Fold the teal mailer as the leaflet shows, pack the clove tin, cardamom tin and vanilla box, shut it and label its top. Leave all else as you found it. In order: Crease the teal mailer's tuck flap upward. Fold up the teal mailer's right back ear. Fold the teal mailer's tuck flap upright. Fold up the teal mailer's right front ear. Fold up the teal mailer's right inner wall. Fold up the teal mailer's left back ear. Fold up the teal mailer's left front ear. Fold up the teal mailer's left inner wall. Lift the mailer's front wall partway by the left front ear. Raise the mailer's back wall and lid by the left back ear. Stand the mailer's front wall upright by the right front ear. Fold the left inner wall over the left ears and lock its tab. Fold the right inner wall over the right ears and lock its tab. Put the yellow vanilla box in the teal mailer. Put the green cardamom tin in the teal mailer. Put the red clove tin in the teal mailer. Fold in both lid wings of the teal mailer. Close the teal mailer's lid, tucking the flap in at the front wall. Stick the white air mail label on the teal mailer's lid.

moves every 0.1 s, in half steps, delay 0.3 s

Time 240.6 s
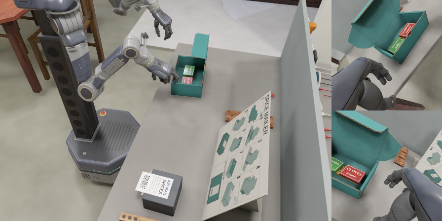C546 R492694491504597525598500483074t515502624i524591626m506591626r490540566l478539560e410701483 L489697587500600500418500557031t515476624i523430625m506430625r490459566l478461560e425686653

hold
R506498494506502498500t500507500i500493500m500493500 L511496500494496500500t500498500m500501500
R517496488511506496500t500512500i500489500m500488500 L528494501486490503500t501493499i500503500m500503499r500500499l501500499
R526496484515508495500t500511500i500489500m500488500 L545494501479484506500t500497500i500501500m500501500r499500500
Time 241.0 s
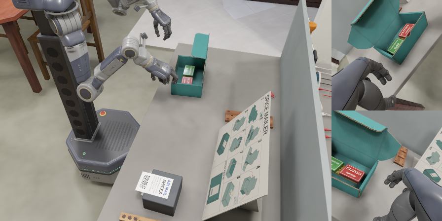C546 R492694491504597525598500482074t515502624i524591626m506591626r490540566l478539560e410701482 L488697586500600500418500557031t515476624i523430625m506430625r490459566l478461560e425686653

R532496484517508494500t500510500i500489500m500488500 L558494500472482506500t500501500i500501500l501500500
R536496481519508493500t500510500i500488500m500488500 L560494502472480506500l500500501
R537496478520510491500t500509500i500495500m500494500 L560494502472478506500
R537496478522510490500t500504500i500494500m500495500 L560492502472480504500
